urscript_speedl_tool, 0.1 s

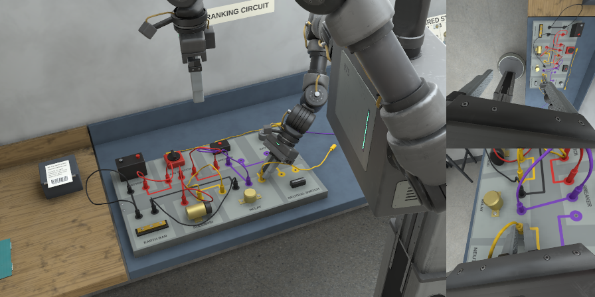R 74 1079 1200, -56 76 -33, -51 0 86, 13. L -86 546 903, 0 100 0, -12 0 99, 110. Base. Camera 1135, -3 63 78, 100 5 0

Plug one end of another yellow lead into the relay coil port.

speedl(in_tool([-0.023, -0.009, 0.021, 0.00, 0.00, 0.00]), a=5) # right
rq_move(255) # right
speedl(in_tool([0.000, 0.000, 0.000, 0.00, 0.00, 0.00]), a=5) # left
rq_move(0) # left
set_base([0.000, 0.000, 0.00])
